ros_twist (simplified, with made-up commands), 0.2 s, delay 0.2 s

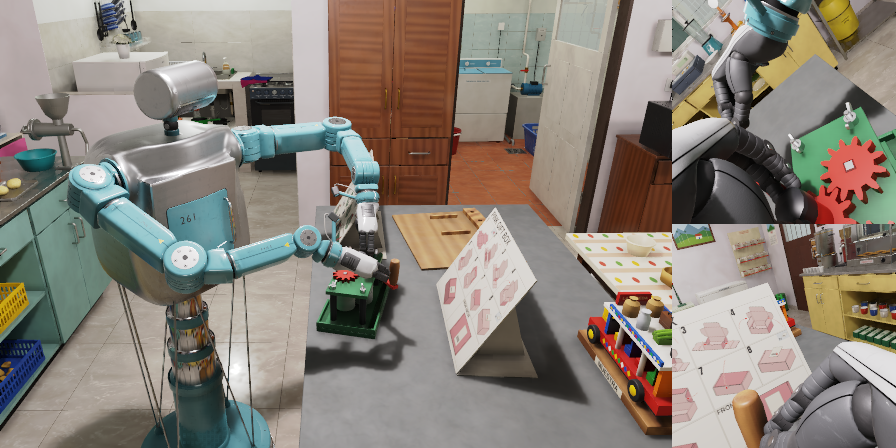R 586 193 195, 17 80 -57, 98 -21 0, 0, tips 14 38 125, 18 50 125, 6 44 72. L 471 268 182, -1 -1 -100, -71 71 0, 24, tips 16 -28 124, 24 -67 125, 7 -66 125. Base. Camera 1219 -805 854, -57 72 -41, 79 62 -1

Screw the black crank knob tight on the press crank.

right_twist: {linear: {x: 0.000, y: 0.000, z: 0.000}, angular: {x: 0.00, y: 0.00, z: 0.00}}
right_gripper: {position: 0.000}
right_thumb: {thumb_x: 0.000, thumb_y: 0.000, thumb_z: 0.000}
right_index: {index_x: 0.000, index_y: 0.000, index_z: 0.000}
right_middle: {middle_x: 0.000, middle_y: 0.000, middle_z: 0.000}
left_twist: {linear: {x: -0.003, y: 0.003, z: 0.000}, angular: {x: 0.00, y: -0.04, z: -1.84}}
left_gripper: {position: 0.009}
left_thumb: {thumb_x: 0.000, thumb_y: 0.006, thumb_z: 0.001}
left_index: {index_x: 0.000, index_y: 0.000, index_z: 0.000}
left_middle: {middle_x: 0.000, middle_y: 0.000, middle_z: 0.000}
cmd_vel: {linear: {x: 0.000, y: 0.000}, angular: {z: 0.00}}
